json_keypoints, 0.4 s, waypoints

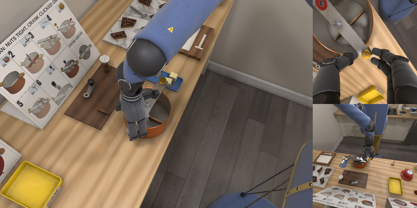R 699 106 116, -1 0 -100, -77 64 1, 36, tips 0 -30 176, 15 29 178, -15 28 178. Camera 467 454 901, 22 -50 -84, -86 -50 7
{"arm": {"points": [700.3, 105.5, 236.2, 721.1, 88.0, 116.0, 677.8, 123.8, 116.4], "thumb": [0.0, -30.2, 176.2], "index": [15.2, 28.6, 177.7], "middle": [-15.2, 28.4, 177.9]}}

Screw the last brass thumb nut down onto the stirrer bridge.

{"arm": {"points": [699.3, 107.4, 236.3, 726.4, 111.1, 116.1, 670.6, 105.1, 116.4], "thumb": [0.0, -30.0, 175.8], "index": [15.2, 28.4, 177.7], "middle": [-15.2, 28.5, 177.8]}}
